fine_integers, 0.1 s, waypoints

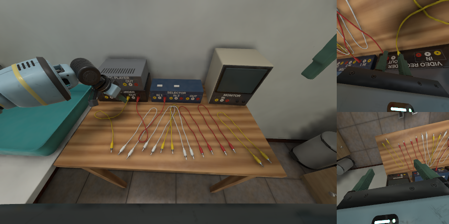R 400 -333 372, 0 0 -100, 0 100 0, 110. L 628 236 94, 35 -21 -91, 51 86 0, 28. Base. Head 0 49. Camera 201 0 481, 66 0 -75, 0 -100 0
40034,-33333,37191,-8,31400,0,11000,62801,23646,9435,7302,26339,-1515,2824,0,0,0,-3,8510

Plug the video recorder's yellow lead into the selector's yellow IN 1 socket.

40057,-33360,37167,0,31407,15,11000,59745,23491,10038,12638,24580,-2684,2824,17,26,-3,-41,8502
